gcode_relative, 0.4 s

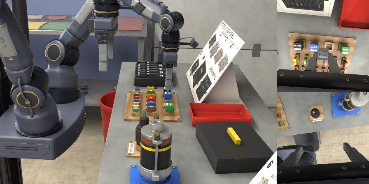R 325 -329 291, 0 0 -100, 0 -100 0, 110. L 500 45 105, 0 0 -100, 5 -100 0, 27. Base. Camera 477 -1353 596, -6 93 -36, 100 7 2

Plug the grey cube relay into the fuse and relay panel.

T1 G91 G1 X0.0 Y0.3 Z0.1
T2 G91 G1 X-3.7 Y89.4 Z12.8 A0.0 B0.0 C0.0 S0.0
